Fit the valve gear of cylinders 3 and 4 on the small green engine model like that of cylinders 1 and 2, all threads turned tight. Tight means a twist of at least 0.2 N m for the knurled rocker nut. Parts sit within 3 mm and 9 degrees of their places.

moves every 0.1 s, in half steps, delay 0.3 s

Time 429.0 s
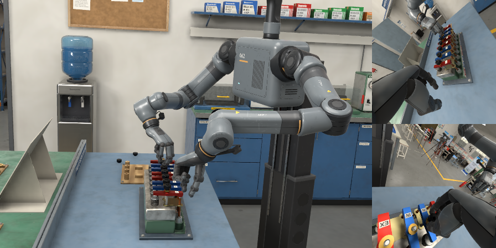C513 R484628661501600500564499423017t516529624i525563624m506562625r486543556e505579754 L506619566488599489566500425013t516474623i525433625m506457574r487460567e611557570

R500504500500602500500e604546503
R500504500501602503500
R500504500501600503500
R500504500502600501500
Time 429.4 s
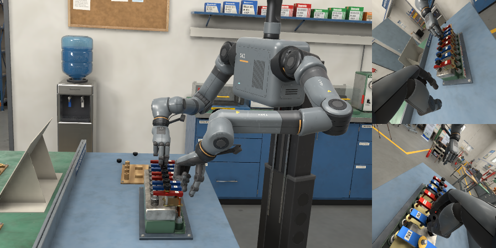C513 R484628660501600500495500400017t516529624i525563624m506562625r486543556e521587763 L506619566487599489566500425013t516474623i525433625m506457574r487460567e611557570

R499504502502600501500e591530429
R499504502502602501500e553518439
R502504501502602501500e496508453
R500504500502600501500e455502460
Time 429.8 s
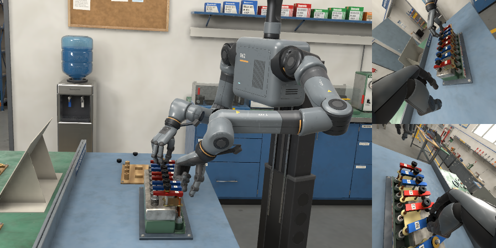C513 R484628660501600500429501430017t516529624i525563624m506562625r486543556e544596754 L506619566487599489566500425013t516474623i525433625m506457574r487460567e611557570

R499504502500600500500t503510498e437498453
R498504504502602501500e459498430
R499504502502594501500
R500502500502560501500
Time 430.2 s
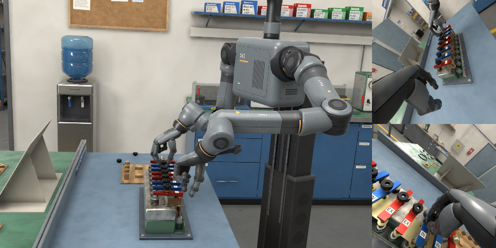C513 R484628660501600500400501498017t516530623i525563624m506563625r486543556e546599743 L506619566487599489566500425013t516474623i525433625m506457574r487460567e611557570

hold
hold
hold
Rt500508498m500496499
